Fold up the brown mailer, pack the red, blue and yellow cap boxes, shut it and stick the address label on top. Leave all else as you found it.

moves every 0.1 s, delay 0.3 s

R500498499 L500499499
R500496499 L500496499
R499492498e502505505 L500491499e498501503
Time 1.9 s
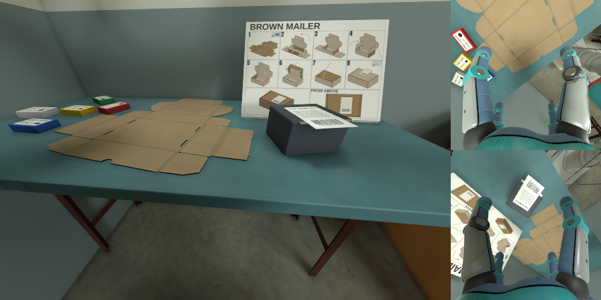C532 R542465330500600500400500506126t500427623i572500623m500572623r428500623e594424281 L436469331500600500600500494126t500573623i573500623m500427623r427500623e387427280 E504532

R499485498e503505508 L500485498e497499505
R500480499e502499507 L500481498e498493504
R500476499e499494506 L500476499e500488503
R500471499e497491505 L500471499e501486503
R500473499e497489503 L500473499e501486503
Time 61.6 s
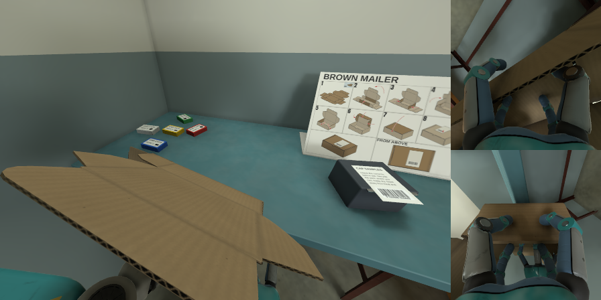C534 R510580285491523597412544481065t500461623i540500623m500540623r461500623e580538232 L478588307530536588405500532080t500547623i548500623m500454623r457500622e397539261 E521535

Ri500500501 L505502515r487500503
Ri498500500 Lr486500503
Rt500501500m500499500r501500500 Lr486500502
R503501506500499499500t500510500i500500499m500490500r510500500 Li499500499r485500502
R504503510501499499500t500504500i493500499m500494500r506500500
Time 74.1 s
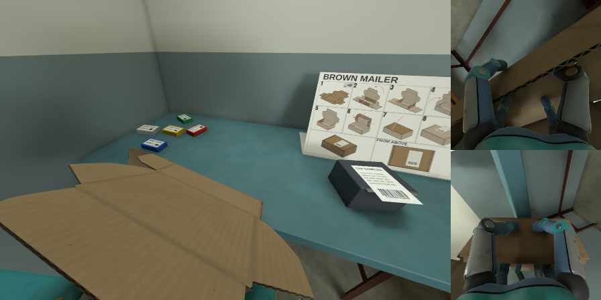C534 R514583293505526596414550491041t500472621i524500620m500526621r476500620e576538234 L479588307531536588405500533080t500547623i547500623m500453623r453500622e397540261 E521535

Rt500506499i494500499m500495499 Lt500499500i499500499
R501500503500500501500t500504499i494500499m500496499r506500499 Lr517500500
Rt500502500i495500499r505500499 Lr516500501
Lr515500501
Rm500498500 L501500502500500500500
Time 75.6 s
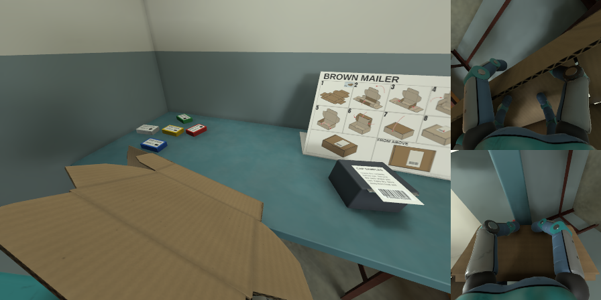C534 R515584296506527596413549491034t500477621i521500621m500524621r477500621e576538234 L479588306531536588406500533080t500547623i547500623m500454623r462500622e397539261 E521535

Lr485500502
Rt500502500i496500500m500497500r505500500 Li499500500r484500502
Lr482500502
R500500502r505500499 L500500502500500500500r481500502
Ri497500499 Lr480500502
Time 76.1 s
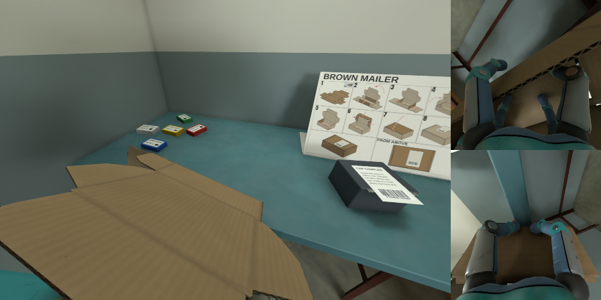C534 R516584296505527596413549491033t500478621i519500621m500524621r477500621e577537234 L479589306531537588406499533080t500547623i547500624m500453623r461500621e397540261 E521535

R500499501m500498499 Lr483500501
Rr503500499
L501498504i501500500
R501500501i498500499m500499500r502500499 Lr495500500
R502500501i497500499m500498500 L501498509r498500500
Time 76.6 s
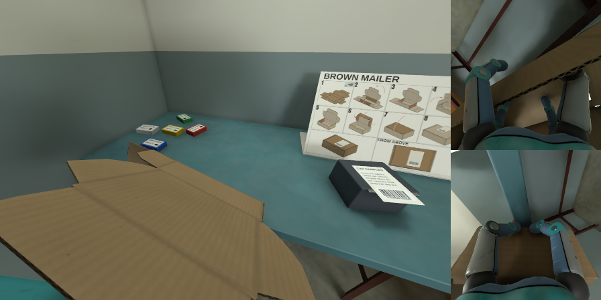C534 R516584296505527596413549491030t500479621i518500621m500523621r479500621e576537233 L478589306531536588406499534080t500547623i546500624m500453623r445500624e397540260 E521535

R502501502 L501497513498499500500r500500499
R502501502 L501497514r502500500
L501498514r502500500
Rm500498499 Lt500499500r503500501
Lr504500501
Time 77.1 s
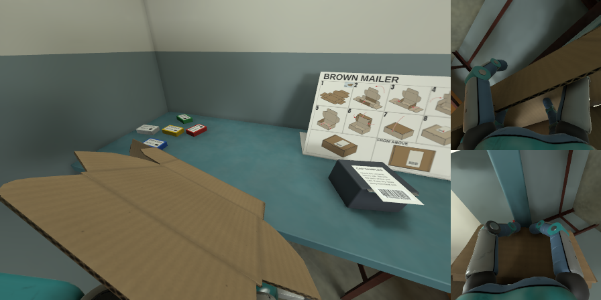C534 R516584296505527596413549491031t500479621i517500621m500523622r479500621e576537234 L479588306531537588406500533081t500547623i547500624m500453623r446500623e397540260 E521535

Lr505500501
R500500502 L500500501500500500500r506500501
Lr506500502
R500499501 Lr506500501
Lr507500501
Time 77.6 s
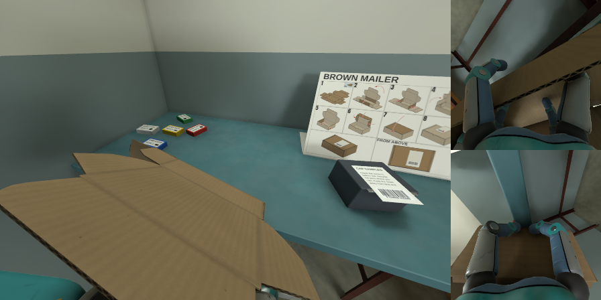C534 R516584296506527596413549491030t500479621i517500621m500523621r479500621e576537234 L479588306530535589406499533080t500547623i547500624m500453623r449500623e397540259 E521535

Lr507500501
Lr507500501
L500500504r507500501
L500502508498500501500r508500500
R501499501 L500502511497500501500r508500500
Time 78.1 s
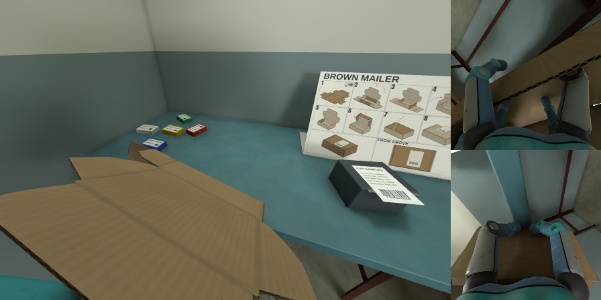C534 R516584296506527596413549491030t500479621i517500621m500523621r479500621e576537233 L479588306531535588406500533080t500546623i547500624m500453623r451500624e397540259 E521535

L500503512t500501500r509500500
hold
Lr510500501
hold
Rt500501500i497500499m500497499r503500499 Lt500501501r511500501
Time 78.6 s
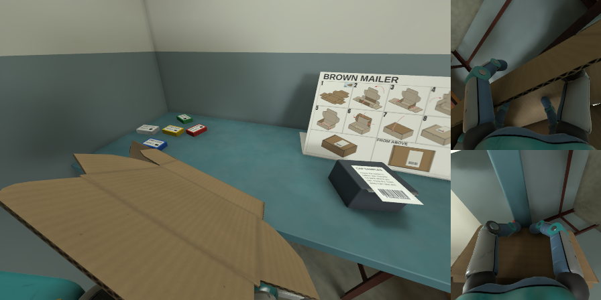C534 R516584297506527596413549491030t500479621i517500621m500523621r479500621e577537234 L479588307531536588406500533080t500546623i547500624m500453623r450500622e397540260 E521535

R501500500t500508497i488500494m500488495r513500495 Lr512500501
R502500500t500515492i477500486m500477488r523500487 Lm500501500
R502500499t500516491i474500483m500474485r526500484
R502499498t500511494i475500483m500479488r521500486 Lr513500501
Rt500509494i476500482m500483490r518500488 Lr514500502
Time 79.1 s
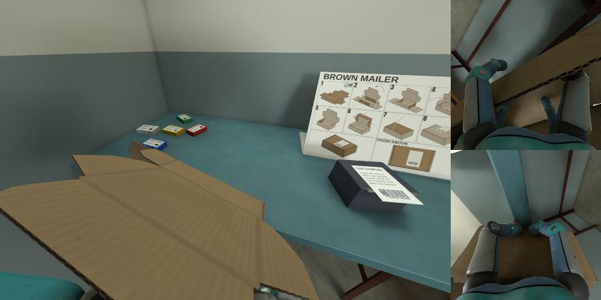C534 R516584296506527596413549492019t500486619i515500620m500518619r484500620e577537234 L479588306531536588406500533080t500546623i547500624m500453623r450500622e397540260 E521535

R501499497
R501498496r519500488 Lr515500501
R500498495t500508495i477500483m501482489r519500487 Lt500502501
Rt500506497i478500485m501481489r520500486 Lr514500500
R498498495i477500484m501481488 Lr514500500
